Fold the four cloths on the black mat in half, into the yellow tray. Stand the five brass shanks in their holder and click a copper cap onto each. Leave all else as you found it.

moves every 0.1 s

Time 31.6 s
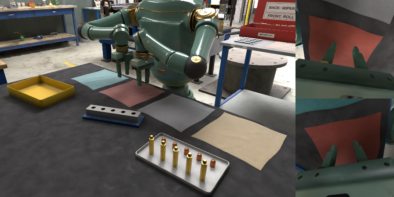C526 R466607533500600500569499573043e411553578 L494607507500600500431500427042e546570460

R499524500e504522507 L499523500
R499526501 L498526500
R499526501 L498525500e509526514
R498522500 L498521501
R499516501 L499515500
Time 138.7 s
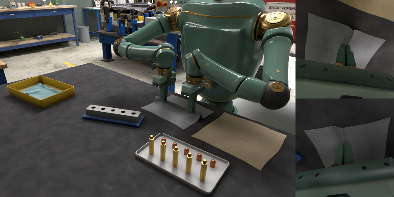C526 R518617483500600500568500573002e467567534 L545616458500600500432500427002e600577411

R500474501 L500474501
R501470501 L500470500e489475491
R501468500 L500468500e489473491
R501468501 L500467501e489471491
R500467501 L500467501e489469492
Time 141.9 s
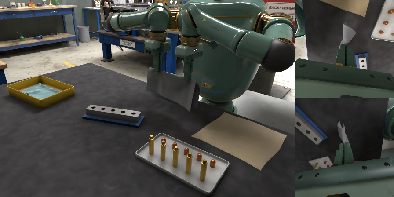C526 R509579474500600500568500574002e462536527 L537578449500600500432500427002e590542403

B500497500
B500492500
L500499501 B500485500
B500478500
B500471500
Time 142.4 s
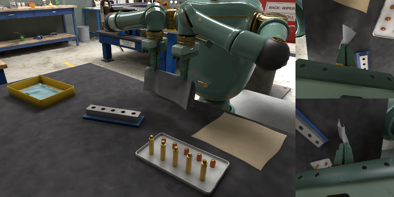C526 R505579478500600500568500574002e458536531 L533578453500600500432500427002e586542407

B500465499
B500459499
B500453499
B500448500
B500443500
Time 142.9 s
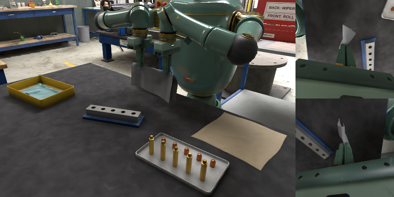C526 R489579494500600500568500573002e442536547 L516578468500600500432500427002e569542422

B500439499
B500436499
B501434499
B501432499
B500430499
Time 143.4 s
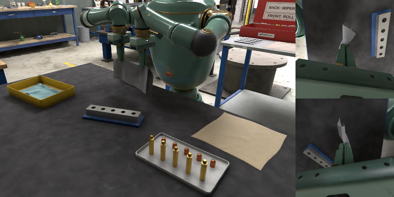C526 R464579517500600500568500573002e417536570 L492578491500600500431500427002e544542445

B500429499
B500429499
B500430499
B500431499
B500434499
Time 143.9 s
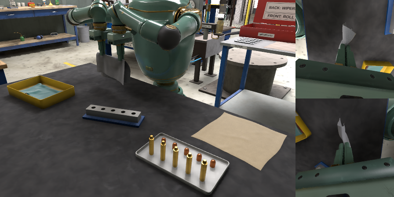C526 R437579543500600500568500573002e390536596 L464578517500600500431500427002e517542470

B500436499
B500440499
B500444500
B500448500
B500453499
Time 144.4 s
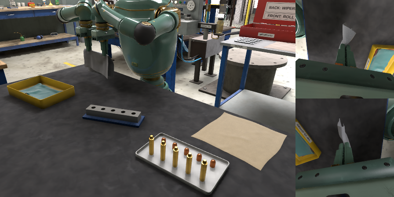C526 R415579564500600500569500573002e368536618 L442578539500600500431500428002e495542492

B500459499
B501465499
B501472500
B500478500
B500485500
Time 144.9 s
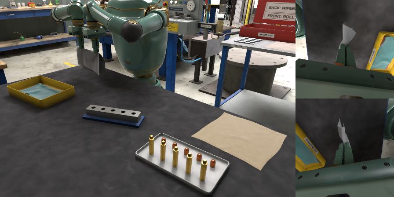C526 R402579576500600500569500573002e356536630 L429578550500600500431500428002e482542504

B500492500
hold
hold
hold
hold
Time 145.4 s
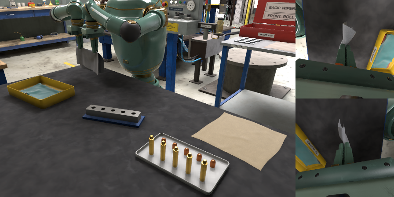C526 R400579578500600500569500573002e354536631 L428578552500600500431500428002e480542505

hold
R498499497 L498499497
R494499493499499501500 L495499494498499501500
R488500486497499502500 L489500488497499502500
R482500480495499504500 L483500482496498504500
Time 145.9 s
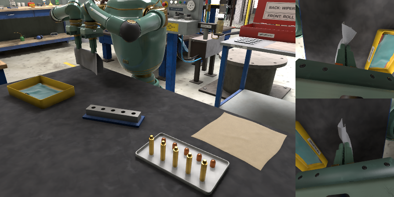C526 R398579574499600498568502573002e354537631 L426578549499600498431498427002e480542505

R477499475494498504500 L478499476495498505500
R474499471494497505500 L476499473494498505500e495507503
R472499470493498505500 L475499472493497505500e494510504
R472499469493498505500 L475500472493497505500
R472498469493498505500e506515491 L475499472493498505500
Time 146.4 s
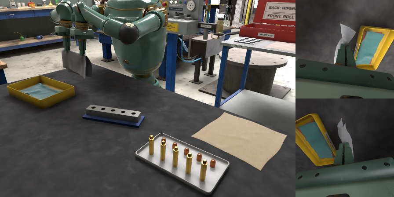C526 R384579560492599488565514575002e356542628 L413578536492599488435486425002e478546507

R473499469493497506500e507517490 L475499472493498506500
R473499469493497506500e507516490 L475499472493497506500e493506505
R473498469493498506500e508514489 L475499472493497506500e492503505
R472498469493498505500 L475498472493498506500e491506507
R473499469493498505500 L475499472493498506500e489511509
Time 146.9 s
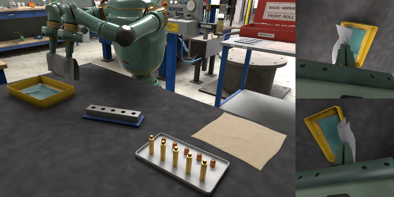C526 R370579543484596477559528576002e360549621 L400577521484596477441472425002e473549510

R473499469493498506500 L475499472493497505500e488511511
R473498469492497506500 L474499472493497505500
R472497470492497506500 L475497472493498506500
R473498470493498505500 L475498473493498506500
R473498469493498505500 L475498472493498506500
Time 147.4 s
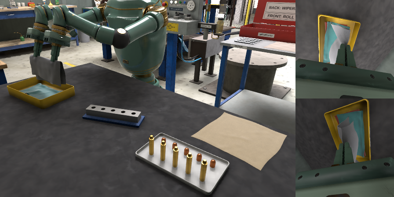C526 R355579528477591466553541575002e366552614 L386577506478591466447459426002e467552516

R473498468492497506500 L474498472493498506500e486501511
R474499469492498506500 L475499472493498506500
R475502469493498505500 L476503472493498505500
R479506472495499504500 L480506474494499505500
R484510477496500503500 L485510478496500504500
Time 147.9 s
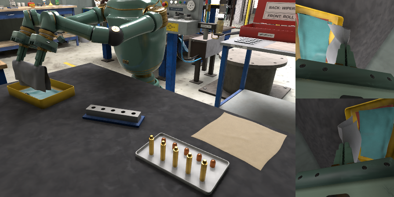C526 R342580512472586456547552572002e373548604 L374579492472586456453448428002e460550521

R490509484497500503500 L490509484497500502500
R494505490 L494505490498500501500
R498502496 L497501497
R500500499 L499500500
R500499500499500500500
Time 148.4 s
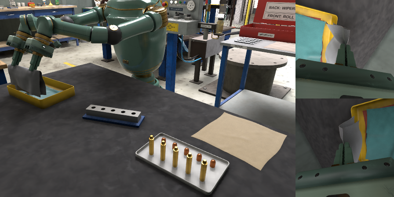C526 R339583507470584454545555571002e377547600 L370582487471584454454445430002e458549523

hold
hold
hold
hold
hold
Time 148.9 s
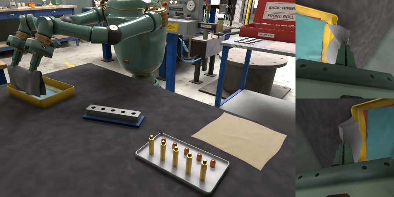C526 R338583507470584454545555570002e377547600 L370582487471584454454445430002e458549523

hold
hold
hold
hold
R500501501 L500501501
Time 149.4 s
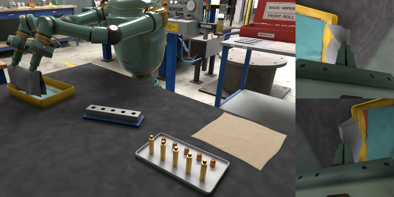C526 R338583507470584454545555570002e377547600 L370582487471584454454445430002e458549523

R500503502501501501500 L500503501499499499500
R498507503502502502500 L500507502498498498500
R498511504502502503500 L499510503498497498500
R498515504501502503500 L499515503498498498500
R498516504501502503500 L500516503498498498500
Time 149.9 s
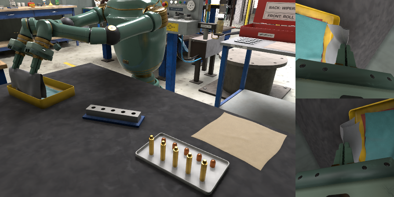C526 R338588508466584457545555570002e377549601 L370587488475583451455445430002e455550526

R502514507 L503515507
R506511511501501500500 L506511511500500499500
R508508515 L509508514501500499500
R509506515501500499500 L510506514502500499500
R509507515502500499500 L510508515502500499500
